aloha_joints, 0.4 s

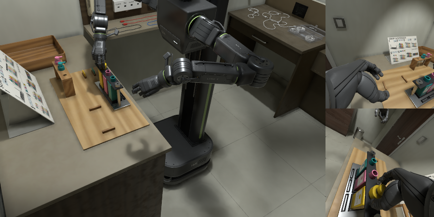R joints 114 44 -126 119 85 -30 17, 462 -78 965, 0 0 -100, 51 86 0, 35, tips 13 15 105, 20 63 105, 5 62 105, -8 34 55, -18 33 50. L joints 123 97 -118 122 105 -45 34, 440 296 1060, 0 -65 -76, -100 -1 0, 36, tips 12 -15 104, 20 -63 106, 5 -63 106, -9 -34 56, -18 -33 50. Torso joints 718. Base. Camera 818 1045 1698, -41 -63 -66, -86 51 4
[2.139, 1.698, -2.065, 2.129, 1.840, -0.784, 0.597, 0.44, 0.012, -0.015, 0.104, 0.020, -0.063, 0.106, 0.005, -0.063, 0.106, -0.009, -0.034, 0.056, -0.018, -0.033, 0.050, 1.983, 0.768, -2.190, 2.074, 1.490, -0.518, 0.297, 0.43, 0.013, 0.015, 0.105, 0.020, 0.063, 0.105, 0.005, 0.062, 0.105, -0.008, 0.034, 0.055, -0.018, 0.033, 0.050, 0.718, 0.000, 0.000, 0.000]

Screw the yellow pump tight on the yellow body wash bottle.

[2.139, 1.698, -2.064, 2.129, 1.840, -0.785, 0.598, 0.45, 0.013, -0.014, 0.105, 0.020, -0.063, 0.106, 0.005, -0.064, 0.105, -0.009, -0.034, 0.056, -0.018, -0.033, 0.050, 1.904, 0.771, -2.083, 2.190, 1.001, -0.796, 1.081, 0.13, 0.015, 0.038, 0.099, 0.019, 0.050, 0.103, 0.004, 0.050, 0.102, -0.008, 0.034, 0.053, -0.018, 0.033, 0.049, 0.718, 0.000, 0.000, 0.000]
